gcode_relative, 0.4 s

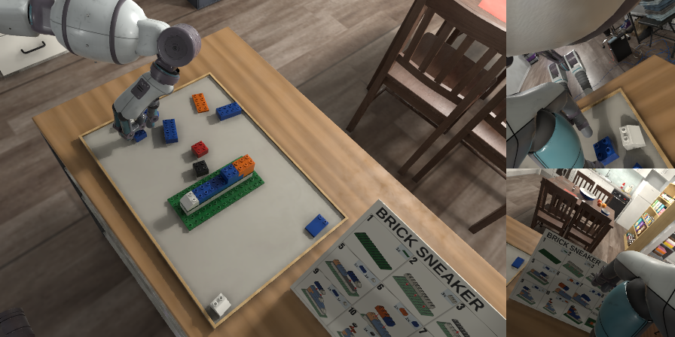R 671 -453 365, 0 0 -100, 100 0 0, 119, tips 21 -14 152, 30 130 154, 6 130 155. L 671 256 53, -3 0 -100, 99 17 -3, 24, tips 21 -27 153, 22 -89 155, 9 -54 92. Base. Camera 505 -319 848, 37 36 -85, 82 -56 12

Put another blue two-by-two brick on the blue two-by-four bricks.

T2 G91 G1 X-1.5 Y6.3 Z-19.2 A0.0 B0.0 C0.0 S16.3
T2 M100 (thumb) 0.0 -4.9 0.2
T2 M100 (index) 1.3 6.2 0.1
